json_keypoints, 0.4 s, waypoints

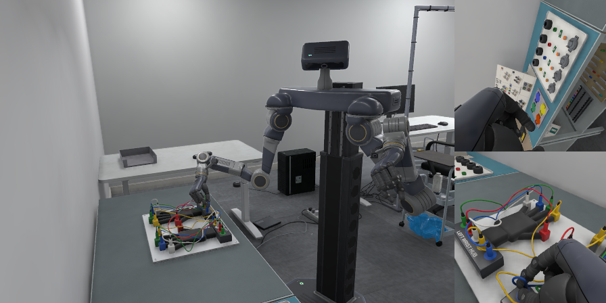R 426 -343 834, -9 51 -86, 99 17 0, 0, tips 17 40 123, 26 51 125, 7 45 63, -10 42 57, -22 41 51. L 320 448 1075, 20 61 -77, -95 31 0, 11, tips 15 -28 124, 15 -66 126, 6 -43 74, -10 -40 66, -22 -39 60. Base. Camera 1228 828 1451, -61 -76 -25, -77 63 -4
{"right": {"points": [437.0, -404.2, 936.9, 416.1, -345.0, 834.1, 435.8, -341.6, 834.1], "thumb": [17.4, 39.9, 123.5], "index": [25.5, 50.7, 124.9], "middle": [6.6, 44.9, 62.9], "ring": [-10.3, 41.7, 56.8], "little": [-21.8, 41.5, 51.5]}, "left": {"points": [295.9, 374.3, 1166.8, 305.3, 452.4, 1074.8, 334.9, 442.7, 1074.9], "thumb": [15.1, -28.2, 124.1], "index": [15.1, -65.6, 125.7], "middle": [6.4, -43.2, 74.1], "ring": [-10.1, -40.3, 66.2], "little": [-21.5, -39.4, 59.7]}, "base": [0.0, 0.0, 0.000]}

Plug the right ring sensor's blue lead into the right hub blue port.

{"right": {"points": [437.1, -401.6, 932.0, 415.8, -342.8, 829.1, 435.7, -339.3, 829.0], "thumb": [15.8, 46.1, 122.1], "index": [17.6, 46.3, 122.9], "middle": [6.6, 44.4, 65.4], "ring": [-10.4, 42.4, 57.0], "little": [-20.8, 41.0, 52.9]}, "left": {"points": [296.0, 375.0, 1166.7, 305.2, 453.1, 1074.8, 335.0, 443.4, 1074.9], "thumb": [15.1, -28.8, 124.3], "index": [14.6, -65.7, 125.7], "middle": [6.3, -43.3, 74.3], "ring": [-10.1, -40.4, 66.5], "little": [-21.0, -39.5, 59.1]}, "base": [0.1, 0.0, 0.000]}
